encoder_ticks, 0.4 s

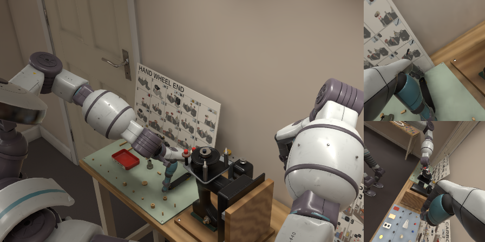R joints 126 66 -77 90 117 -94 -53, 675 -411 1179, -2 -17 -99, 11 98 -17, 0, tips 21 49 152, 25 66 155, 9 55 85. L joints 119 41 -118 112 38 -61 95, 726 120 796, 1 0 -100, -100 -4 -1, 119, tips 22 13 152, 34 -130 154, 9 -130 154. Torso joints 426. Base. Camera -111 -908 1948, 53 63 -56, 75 -67 -4
3480,2799,1173,3076,3374,974,1444,0,21,49,152,25,66,155,9,55,85,3397,2517,711,3317,2476,1352,3124,119,22,13,152,34,-130,154,9,-130,154,426,0,0,2048

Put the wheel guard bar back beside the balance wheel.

3481,2799,1173,3075,3374,973,1445,0,21,51,152,25,63,154,9,54,86,3393,2515,710,3312,2469,1355,3127,119,22,13,152,34,-130,154,9,-130,154,424,0,0,2048
